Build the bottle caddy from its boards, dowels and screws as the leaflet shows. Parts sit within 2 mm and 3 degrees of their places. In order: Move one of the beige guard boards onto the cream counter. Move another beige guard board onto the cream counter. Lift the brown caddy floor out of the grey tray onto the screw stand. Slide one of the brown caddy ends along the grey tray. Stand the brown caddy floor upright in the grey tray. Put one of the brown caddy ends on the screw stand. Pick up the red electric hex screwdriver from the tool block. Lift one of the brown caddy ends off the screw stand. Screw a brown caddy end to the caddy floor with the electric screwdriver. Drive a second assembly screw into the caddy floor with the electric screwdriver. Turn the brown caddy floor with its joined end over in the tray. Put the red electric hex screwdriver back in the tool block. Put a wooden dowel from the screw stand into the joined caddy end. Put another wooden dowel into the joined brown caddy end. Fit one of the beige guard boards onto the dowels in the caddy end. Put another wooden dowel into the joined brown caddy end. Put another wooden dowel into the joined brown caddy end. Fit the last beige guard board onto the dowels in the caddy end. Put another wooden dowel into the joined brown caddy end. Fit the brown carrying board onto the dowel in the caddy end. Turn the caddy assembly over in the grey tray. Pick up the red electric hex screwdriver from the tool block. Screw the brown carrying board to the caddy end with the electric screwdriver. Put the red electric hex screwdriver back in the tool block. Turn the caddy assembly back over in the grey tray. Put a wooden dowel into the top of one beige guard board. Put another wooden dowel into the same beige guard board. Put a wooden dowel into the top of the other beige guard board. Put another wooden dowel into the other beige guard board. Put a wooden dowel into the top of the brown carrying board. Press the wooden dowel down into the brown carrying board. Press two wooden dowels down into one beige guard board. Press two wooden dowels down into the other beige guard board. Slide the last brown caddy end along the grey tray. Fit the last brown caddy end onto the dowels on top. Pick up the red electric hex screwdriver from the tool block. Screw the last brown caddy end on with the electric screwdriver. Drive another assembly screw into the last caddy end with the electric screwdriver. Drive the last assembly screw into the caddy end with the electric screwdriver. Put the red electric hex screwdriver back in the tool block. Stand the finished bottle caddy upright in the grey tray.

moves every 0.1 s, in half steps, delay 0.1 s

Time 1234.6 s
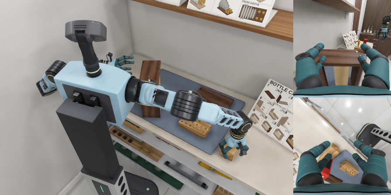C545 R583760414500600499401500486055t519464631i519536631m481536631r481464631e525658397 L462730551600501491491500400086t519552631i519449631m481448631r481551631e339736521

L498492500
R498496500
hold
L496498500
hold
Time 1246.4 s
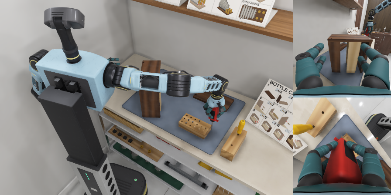C545 R574762475500600500401500486017t519484629i519517630m481518630r481482630e522669434 L436748572600501492492500400086t519552631i519449631m481448631r481551631e328748520

Ri501456466m501454463r501545464
Ri501456466m501454463r501545464
Ri501456466m501454463r501545464
R492496508500496500500i502456466m501454463r501545464 L496500500496500500500
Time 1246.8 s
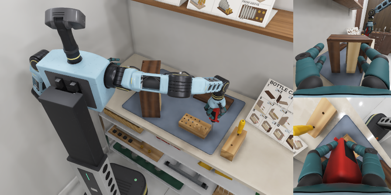C545 R574763474499600500401499486017t519484629i519517630m481518630r481482630e522669434 L436748571600501492492500400086t519552631i519449631m481448631r481551631e328748520

R484498528500486500500i502456466m501454463r501545464 L502504500486500500500
R472498554500476500500i502456466m501454463r501545464 L506508502474500500500
R461498580500466500500i502456466m501454463r501545464 L510514506462500500500
R453498596502460500500i502456466m501454463r501545464 L510518510452500502500
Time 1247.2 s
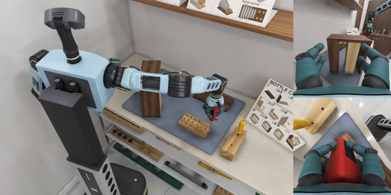C545 R572763479499600500402499479017t519484629i519517630m481518630r481482630e523670435 L437748571600501492492493401086t519552631i519449631m481448631r481551631e329748521

R451500602502456500500i502456465m501454462r502545463 L512520512444500502500
R453504594502458500500i502456465m501454462r502545463 L514522510438500502500
R461516576500466500500i502456465m501454462r502545463 L516522510434502504500
R472526554500476500500i502456465m501454462r502545463 L518524508432502504500
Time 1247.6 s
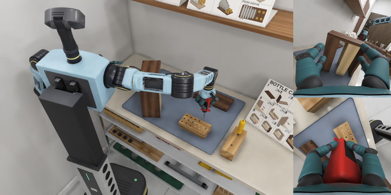C545 R565763495499600500410499456017t519484629i519517630m481518630r481482630e526674439 L439752574600499492492463408086t519552631i519449631m481448631r481551631e331749523

R484532530i502456465m502454462r502545463 L518522508432502504500
R492526512502494500500i502456465m502454462r502545463 L518524508432502504500
R494514502i502456465m502454462r502545463 L518522508434502504500
Ri502456465m502454462r502545463 L516524508434502504500
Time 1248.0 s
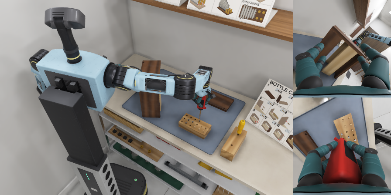C545 R562769503499600500415499447017t519484629i519517630m481518630r481482630e528680443 L443756575600498491492429430086t519552631i519449631m481448631r481551631e334749526

Ri502456465m502454462r502545463 L516524506434502504500
Ri502456465m502454462r502545463 L518524506432502506500
Ri502456465m502454462r502545463 L520522506432502506500
Ri502456465m502454462r502545463 L520522508432502506500
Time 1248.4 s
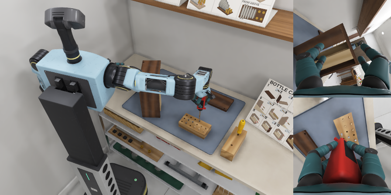C545 R561770503499600500416499446017t519484629i519517630m481518630r481482630e528680443 L447760577599496491493407464086t519552631i519449631m481448631r481551631e338749529

Ri502456466m502454462r502545464 L518522506434502506500
Ri502456466m502454462r502545464 L518524506434502506500
Ri502456466m502454462r502545464 L516524504434502506500
R496496498i502456465m502454461r502545463 L518524506432502506500
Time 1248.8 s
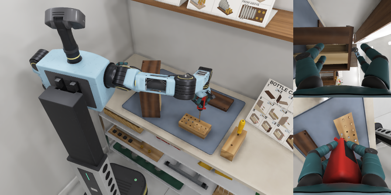C545 R561770503499600500416499447017t519484629i519517630m481518630r481482630e528680443 L451764578599496491496400504086t519552631i519449631m481448631r481551631e341749532

Ri502456465m502454461r502545463 L518522504432504508500
Ri502456466m502454462r502545464 L518522504432504508500
Ri502456465m502454462r502545463 L516522504434504508500
Ri502456465m502454462r502545463 L516522504434502508500
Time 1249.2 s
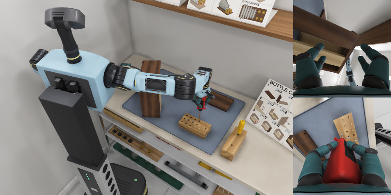C545 R561770503499600500416499447017t519483629i519517630m481518630r481482630e528680443 L454769579599496490500410543086t519552631i519449631m481448631r481551631e345749535

Rt499528486i502456466m502454462r502545464 L516522504434502508500
Ri502456466m502454462r502545464 L518522504434502508500
Ri502456465m502454462r502545463 L516522506434502510500
Ri502456465m502454462r502546463 L516522506434502510500
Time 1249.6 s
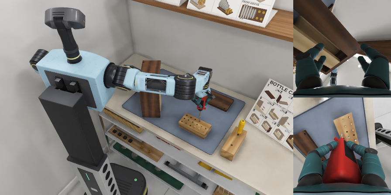C545 R561770503499600500416499447017t519483629i519517630m481518630r481482630e528680443 L458773580599496490505434575086t519552631i519449631m481448631r481551631e348748538

Ri502456465m502454462r502546463 L514522504434502510500
Ri502456465m502454462r502546463 L514522504438500510500
Ri502456465m502454462r502546463 L512520504444500508500
Ri502456465m502454462r502546463 L508516504450500508500
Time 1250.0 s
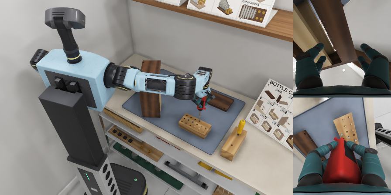C545 R561770503499600500416499447017t519483629i519517630m481518630r481482630e528680443 L461777581599498490509468594086t519552631i519449631m481448631r481551631e352747541

Ri502456465m502454462r502546463 L506514502458500506500
Ri502456465m502454462r502546463 L508510500468500506500
Ri502456465m502454462r502546463 L514506498480500504500
Ri502456465m502454462r502546463 L518502498490500502500
